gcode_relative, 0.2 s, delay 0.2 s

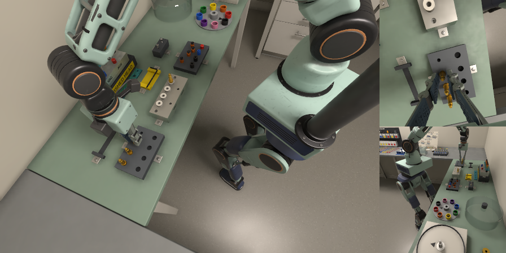R 267 464 920, 0 1 -100, -91 -41 0, 20. Camera -26 465 1430, 35 -27 -90, -68 -73 -5

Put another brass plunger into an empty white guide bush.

G91 G1 X0.0 Y-0.1 Z-0.4 A0.0 B0.0 C0.0 S0.5
